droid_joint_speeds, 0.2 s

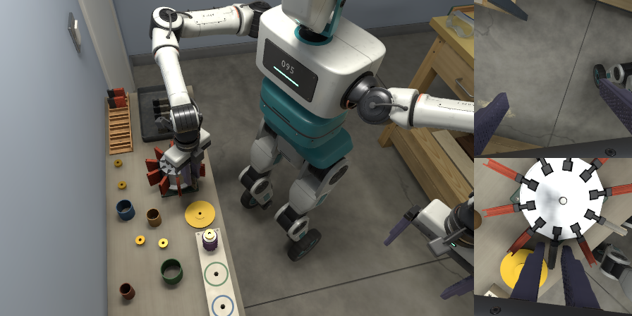R joints 102 12 -106 85 -77 78 -32, 471 -18 944, 0 0 -100, -98 -20 0, 24. L joints 35 119 -25 100 116 -99 -3, 275 549 1127, 0 0 -100, 0 -100 0, 128. Torso joints 379. Base. Camera 739 494 1812, -39 -45 -80, -79 62 4

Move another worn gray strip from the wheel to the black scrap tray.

[-0.01, 0.00, 0.00, 0.00, -0.01, -0.01, 0.00, 1.00, 0.00, 0.00, 0.00, 0.00, 0.00, 0.00, 0.00, 0.00, 0.000, 0.000, 0.000, 0.00]
